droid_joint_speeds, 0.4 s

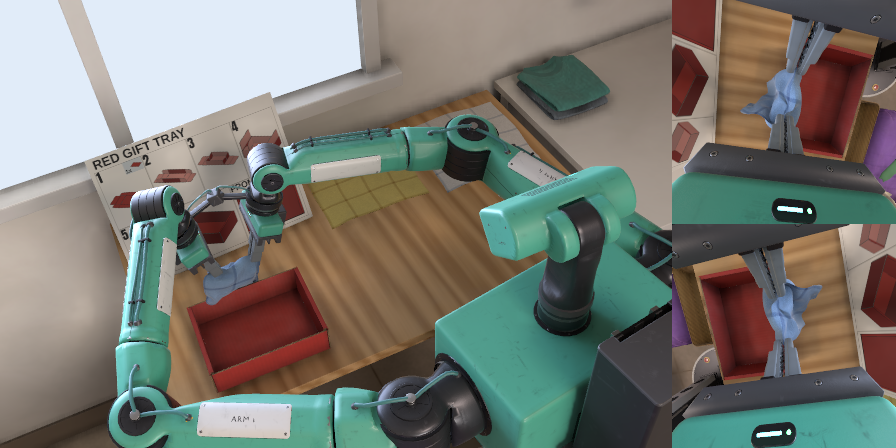R joints 100 -14 -86 58 100 -79 -10, 592 273 920, 4 30 -95, 99 -13 0, 4. L joints 88 59 -71 91 104 -99 -61, 604 355 918, -3 -29 -96, -99 11 0, 2. Torso joints 454. Base. Camera -402 554 2040, 63 -29 -72, -51 -86 -9

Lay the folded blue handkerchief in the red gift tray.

[0.00, 0.06, -0.09, 0.31, -0.01, 0.12, 0.24, 0.95, -0.10, 0.20, 0.01, 0.29, 0.02, 0.10, 0.07, 1.00, -0.004, 0.000, 0.000, 0.000]
